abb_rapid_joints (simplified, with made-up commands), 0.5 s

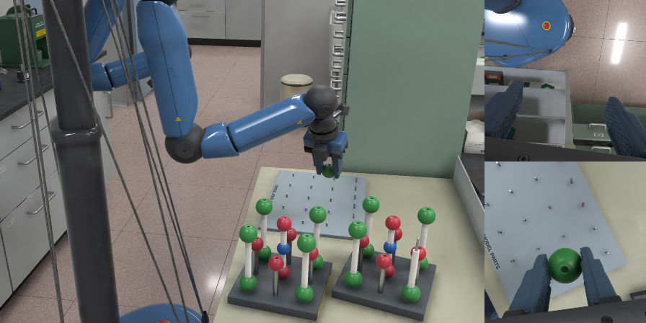R joints 16 1 114 21 -101 126, 476 -248 159, 28 28 -92, 71 -71 0, 37. L joints 0 -39 144 0 -105 -33, 196 216 148, 0 0 -100, 54 84 0, 94. Torso joints 785. Base. Camera -115 -1432 761, 27 87 -41, 96 -29 0
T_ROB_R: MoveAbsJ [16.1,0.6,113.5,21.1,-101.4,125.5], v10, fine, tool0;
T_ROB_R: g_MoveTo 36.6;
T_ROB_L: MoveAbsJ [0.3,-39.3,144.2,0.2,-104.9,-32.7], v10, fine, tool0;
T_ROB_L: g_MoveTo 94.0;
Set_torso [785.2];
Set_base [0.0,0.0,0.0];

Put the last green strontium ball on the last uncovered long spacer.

T_ROB_R: MoveAbsJ [33.7,7.3,111.1,26.4,-105.4,121.6], v300, fine, tool0;
T_ROB_R: g_MoveTo 30.6;
T_ROB_L: MoveAbsJ [0.3,-39.3,144.2,0.1,-104.9,-32.7], v10, fine, tool0;
